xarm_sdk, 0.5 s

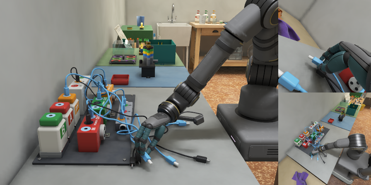R 463 261 40, 32 38 -87, 69 54 49, 8, tips 12 30 105, 18 52 105, 3 48 105. Base. Camera 476 863 415, 0 -94 -33, -100 0 0
arm.set_servo_cartesian([462.9, 260.8, 39.7, 150.8, -4.9, 131.0])
arm.set_gripper_position(81)
arm.move_thumb(12.4, 29.7, 104.6)
arm.move_index(17.7, 51.6, 105.4)
arm.move_middle(3.2, 48.4, 105.4)
base.move(0.0, 0.0, 0.0)

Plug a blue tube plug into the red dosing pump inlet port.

arm.set_servo_cartesian([505.6, 243.6, 117.8, 160.2, 18.2, 123.8])
arm.set_gripper_position(0)
arm.move_thumb(13.9, 42.7, 100.1)
arm.move_index(17.3, 43.2, 102.5)
arm.move_middle(3.4, 44.6, 103.5)
